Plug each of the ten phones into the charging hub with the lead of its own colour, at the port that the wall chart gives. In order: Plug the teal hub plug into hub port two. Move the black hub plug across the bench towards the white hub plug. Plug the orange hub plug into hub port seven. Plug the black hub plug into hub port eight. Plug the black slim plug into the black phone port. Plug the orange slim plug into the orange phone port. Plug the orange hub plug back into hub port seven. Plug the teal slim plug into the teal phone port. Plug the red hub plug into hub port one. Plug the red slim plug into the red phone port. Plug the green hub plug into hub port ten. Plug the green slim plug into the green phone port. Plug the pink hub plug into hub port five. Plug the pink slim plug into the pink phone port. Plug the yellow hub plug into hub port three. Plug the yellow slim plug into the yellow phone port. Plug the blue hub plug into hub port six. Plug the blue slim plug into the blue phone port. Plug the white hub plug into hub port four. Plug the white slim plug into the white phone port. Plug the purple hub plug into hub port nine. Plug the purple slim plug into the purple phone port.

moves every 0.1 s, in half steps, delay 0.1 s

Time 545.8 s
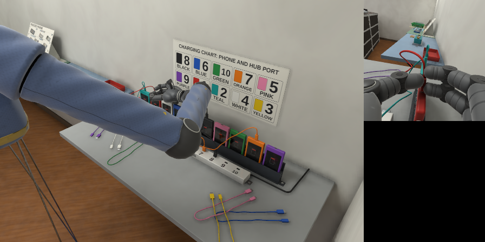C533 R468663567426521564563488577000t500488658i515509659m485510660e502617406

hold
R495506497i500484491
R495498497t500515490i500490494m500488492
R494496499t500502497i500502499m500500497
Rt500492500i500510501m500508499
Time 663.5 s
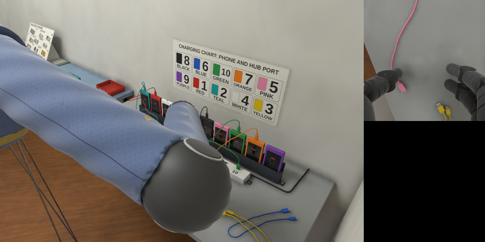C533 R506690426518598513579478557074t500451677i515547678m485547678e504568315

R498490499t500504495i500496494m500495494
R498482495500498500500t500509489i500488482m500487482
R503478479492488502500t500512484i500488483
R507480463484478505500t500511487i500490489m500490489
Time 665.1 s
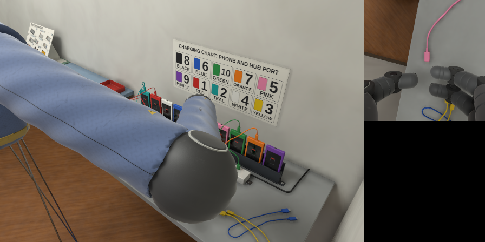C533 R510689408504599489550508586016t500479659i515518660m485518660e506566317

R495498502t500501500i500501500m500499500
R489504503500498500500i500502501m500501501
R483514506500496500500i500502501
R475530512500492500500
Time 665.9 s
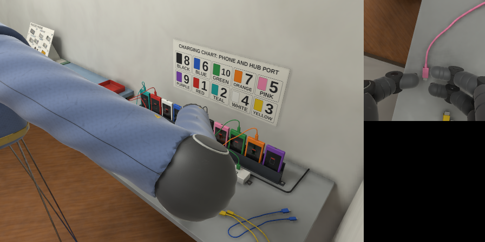C533 R504699411504599489545508589015t500480658i515518660m485518660e507571321

R495516502502498501500
R496506498
hold
hold
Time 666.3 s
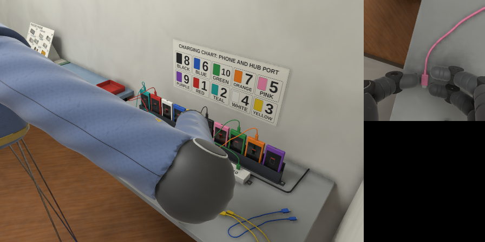C533 R504702411504599490544508590015t500480658i515518660m485518660e507573322

hold
R497500501
R499504502499500497500
R499508502
R497508501
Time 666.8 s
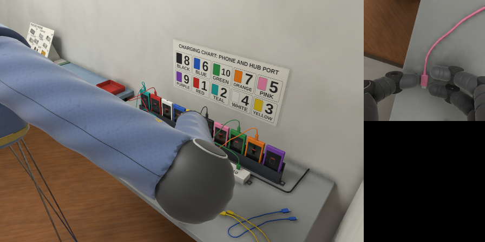C533 R504703411505599490544507590015t500480658i515518660m485518660e507574322

R498506499
R498504499
R497504501
R497506501
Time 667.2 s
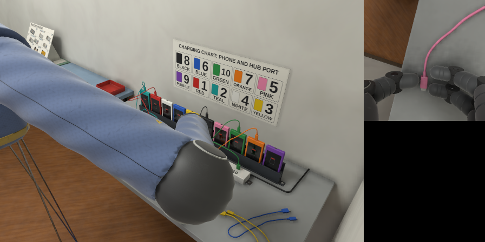C533 R504705411505599489544507590015t500480658i515518660m485518660e507575323

R497506501
R496506500
R496496500
Ri500502502
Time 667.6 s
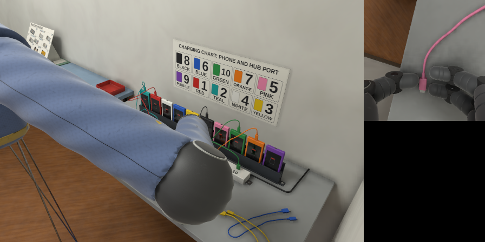C533 R504706411505599490544507590014t500480658i515517658m485518660e507575323

hold
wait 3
Rt500505500i500496501m500495500
hold
Rt500505500i500495500m500495500
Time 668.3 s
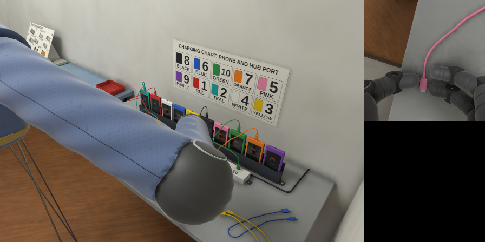C533 R504706411505599490544507590013t500481658i515518660m485517660e507575323

Rt500504500i500495500m500495500
Rt500499500i500495500m500498500
Rt500498500i500495500m500500499
Ri500495500m500500499
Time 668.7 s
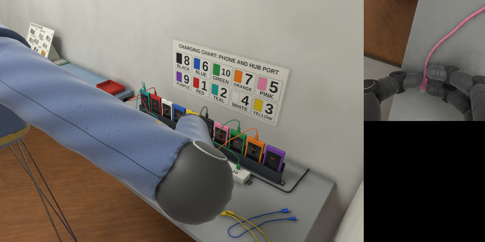C533 R504706411505599490544507590004t500485659i515511660m485513661e507575323

Rt500504499i500499499m500497499
Rt500504498m500496499
Rt500505498i500500499
hold
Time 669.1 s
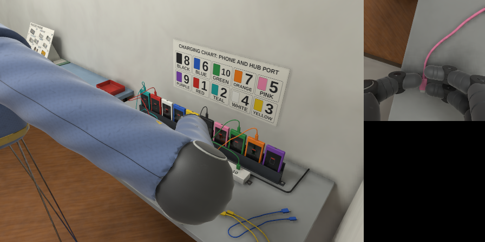C533 R504706411505599489544507590004t500485659i515509660m485513660e507575323

hold
Rt500505498i500498499m500495498
hold
hold
Rt500506497i500497498m500494497
hold
Rt500507496i500496498m500493497
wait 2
Rt500509495i500495497m500492496
R497496501m500491496
R497494501t500510495
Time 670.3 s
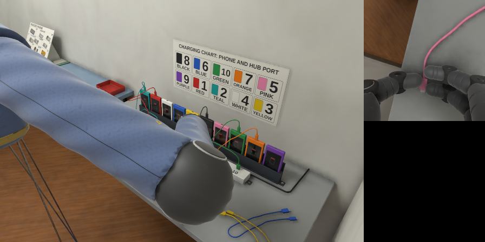C533 R504706411505599489544507590003t500485659i515509660m485513660e507575323

R497492501t500510494i500494496m500490495
hold
Rt500511494i500493496m500488494
hold
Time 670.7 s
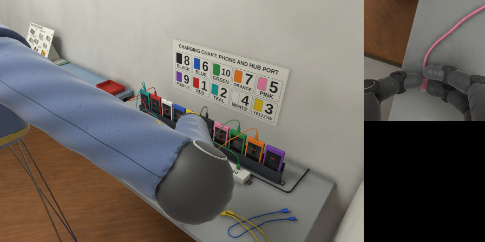C533 R504705411505599489544507590002t500486659i515508659m485513661e507575323

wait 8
Rt500509495i500495497m500490495
Rt500502497i500501499m500496497
Rt500495499i500509500m500503498
Rt500493500i500511500m500506498
Rt500492501i500510501m500507499
Rt500496501i500505501
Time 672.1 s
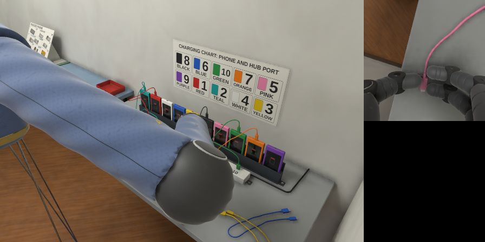C533 R504705411505599489544507590010t500483658i515515659m485515660e507575323

Rm500502500
hold
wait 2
R499474497
R502450496
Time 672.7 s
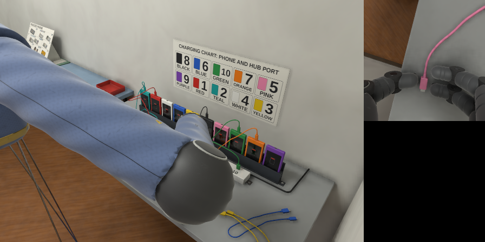C533 R504705411505599489544507590018t500479659i515520660m485520660e507575323

R512428495
R517422489
R519436490
R516458493
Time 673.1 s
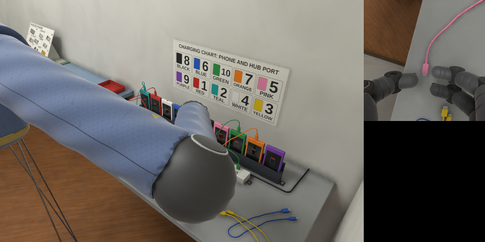C533 R507693410505599490544507590018t500479659i515520660m485520660e506569319

R506482497
hold
hold
hold
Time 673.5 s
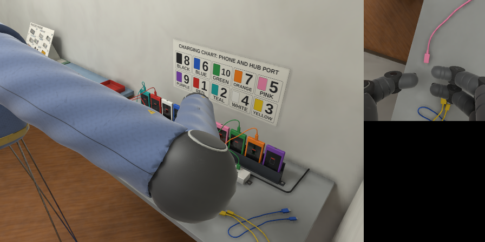C533 R509688409505599490544507590018t500479659i515520660m485520660e506566317

R492506502498502499500t500501500
R485518506500504500500t500503499i500498499m500499500
R479536509500506500500t500502500i500499500m500498501
R476546510500508500500t500503499i500498499m500498500
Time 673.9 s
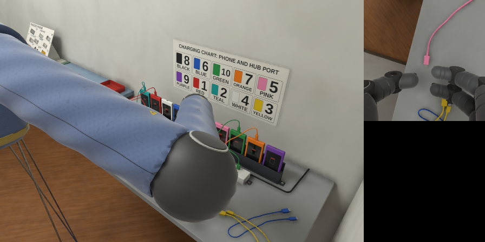C533 R508690409505599489545508589017t500480659i515519660m485520660e506568318

R480550507500506500500t500505497i500496498m500496498
R488542505t500499500i500499500m500499500
R492530502i500501501
R496516500m500501501
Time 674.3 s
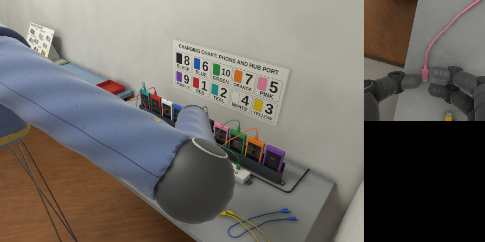C533 R505700411504599489548508587010t500484657i515516659m485517659e507573322

R497506501
R497500501500502500500
hold
hold
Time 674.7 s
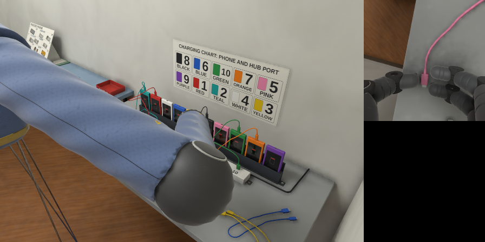C533 R504703411504599489549508587015t500480658i515518660m485518660e507575322

hold
R497502501504500502500
R497506501505498503500
R496508498505498503500e497488489
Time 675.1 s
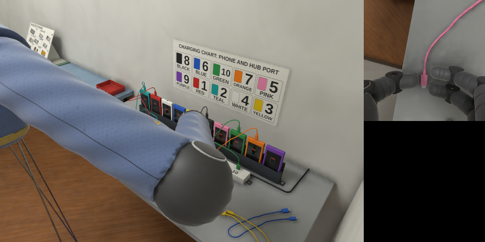C533 R504703411503599490549507587015t500480658i515518660m485518660e506574322

R497506501e500490496
R497504501e497500496
R497504501e496504498
hold
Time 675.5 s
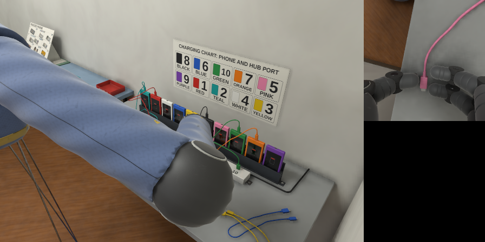C533 R504705411502600492548506587015t500480658i515518660m485518660e506573321

hold
R496498500
hold
Rt500502500i500498500m500498500
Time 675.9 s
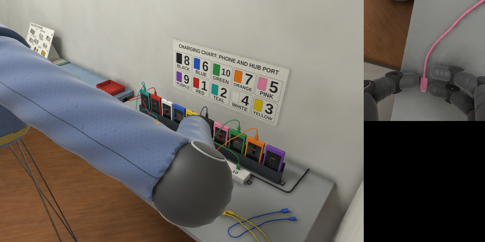C533 R504706411502600492548506587015t500480658i515518660m485518660e506574321

Rt500506500i500495500m500495500
hold
Ri500495500m500495500
Rt500503500i500495500m500495500
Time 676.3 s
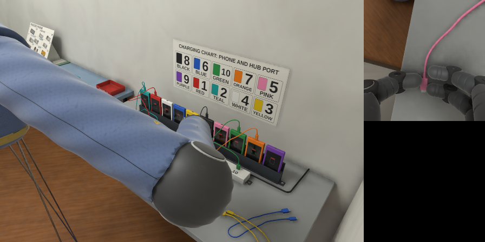C533 R504706411502600492548506587006t500485658i515514660m485514660e506574321

Rt500498500i500495500m500500499
Ri500495500
Rt500502498i500499499m500497498
Rt500507497i500497498m500494498
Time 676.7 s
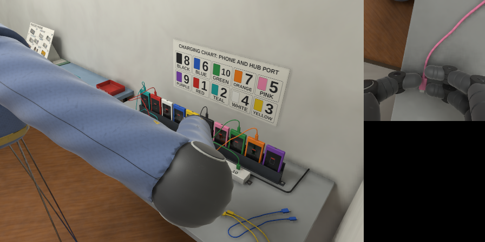C533 R504706411502600492548506587004t500484659i515509660m485513659e506574321

Rt500501500i500499500m500500501
Ri500496500
Ri500495500
Ri500495500
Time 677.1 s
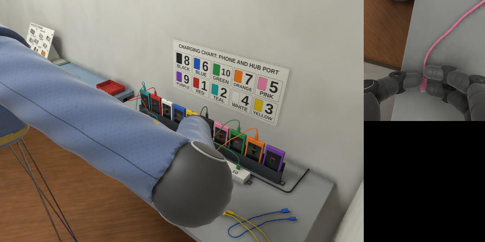C533 R504706411502600492548506587003t500485659i515507660m485513660e506574321

Rt500504499i500498499m500497499
R498498499t500508496i500496496m500494497
Rt500511494i500494495m500492496
hold
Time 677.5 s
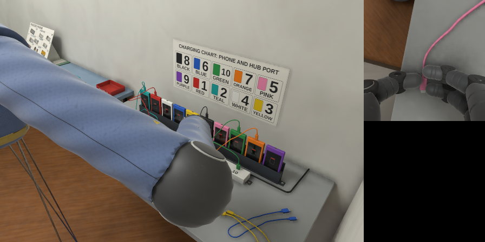C533 R504705411502600492548506587002t500485659i515507660m485513660e506574321

R497498501t500507496i500495497m500494497
Rt500505497i500497498m500495498
hold
Rt500506497i500496498
Rt500507496i500495497m500494497
Rt500508496i500494497m500493497
Rt500509495i500493496m500492496
Rt500510495
Rt500510494
hold
Rm500491495
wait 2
Rt500508495i500495496m500493496
Rt500501497i500504498m500499498
Rt500495499i500511499m500505499
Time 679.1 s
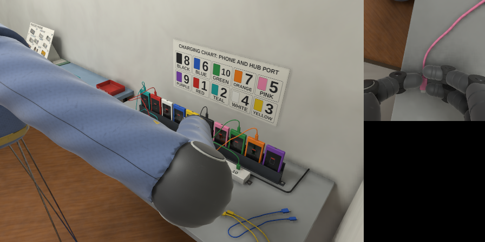C533 R504705411502600492548506587002t500485659i515507660m485513661e506574321

Rt500493500i500512500m500507499
Ri500510501
Ri500505501m500503501
Rt500499500
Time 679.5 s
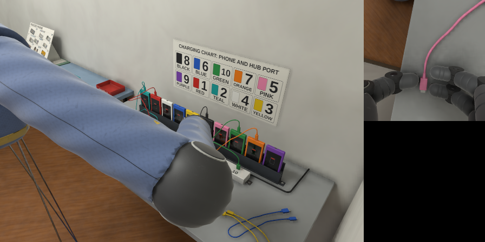C533 R504706411502600492548506587017t500479659i515519660m485519659e506574321

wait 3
R497484501
R498468499
R505446496
R510434494
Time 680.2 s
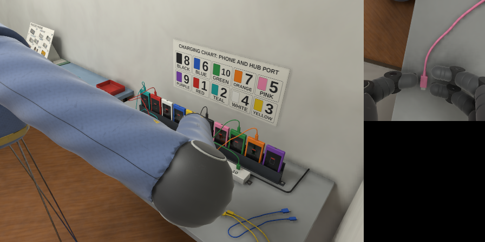C533 R504703411502600492548506587018t500479658i515520660m485519660e506572320

R514434492
R516446491
R514464492
R510476494
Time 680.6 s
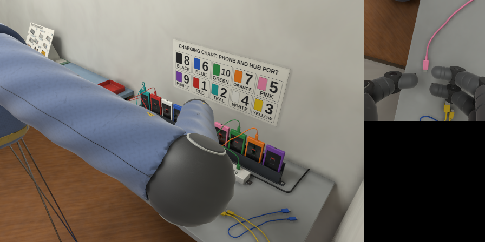C533 R508691409502600492548506587018t500479658i515520660m485519660e505566316

hold
R498494499
hold
hold
R491506504498502499500t500501500
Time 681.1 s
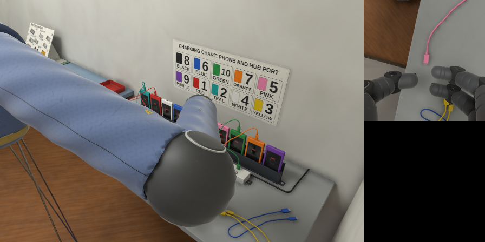C533 R509688408502600492548506587018t500479658i515520660m485519660e505565315

R484518507t500503499i500498499m500498499
R478534511496502498500t500501500i500499500m500499500
R478544511496502498500t500503499i500498499m500497499
R481548510496502498500t500505498i500496498m500495498
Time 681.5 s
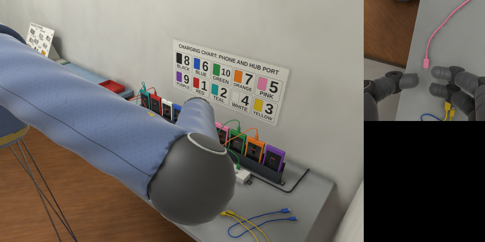C533 R507692409503600490549507587016t500480658i515519660m485518660e506568318

R486542504t500500501i500499500m500500501
R489530503m500501501
R495516502
R497506501501500498500i500501501
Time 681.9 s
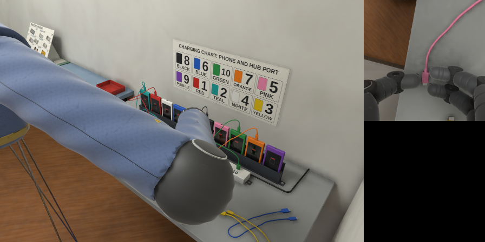C533 R504701411503599489550508586012t500482658i515517659m485517660e506574322

Rm500501500
hold
hold
R498500499
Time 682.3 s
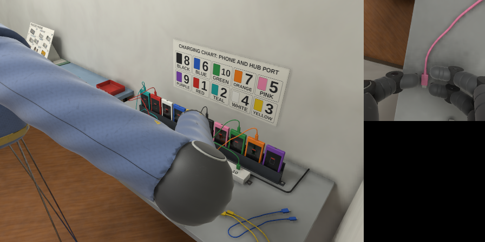C533 R504702411504599489550508586014t500481659i515518660m485518660e506574322

R498504499502500501500
R499506497504498502500
R501506498504498502500
R500506500e500494496
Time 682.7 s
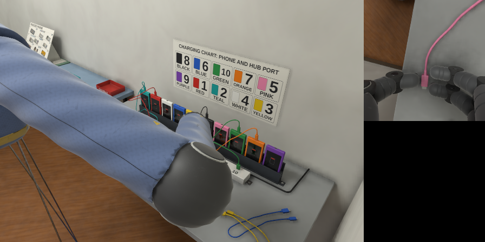C533 R505704410503600490549507587014t500481659i515518660m485518660e506574321

R497506501
R496506503
R497506501
R497504501
